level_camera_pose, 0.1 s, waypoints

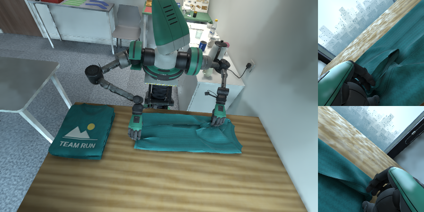R -47 802 427, -1 97 -24, -2 -24 -97, 19, tips 15 30 124, 21 64 125, 4 64 125, -12 64 121, -28 66 110. L 455 795 556, -3 98 -18, 16 18 97, 19, tips 15 -29 124, 21 -64 125, 4 -64 125, -13 -64 121, -28 -66 110. Base. Camera 829, 8 76 64, 99 -10 0
R488700357499597476498476403019t500500500i500500500m500500500r500500500l500500500 L614699389497598482516518597019t500500500i500500500m500500500r500500500l500500500 B500500500

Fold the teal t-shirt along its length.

R488700358499597476498476403024t500496500i500504500m500503500r500504500l500504500 L614699390497598481516519597024t500503500i500496500m500496500r500496500l500496500
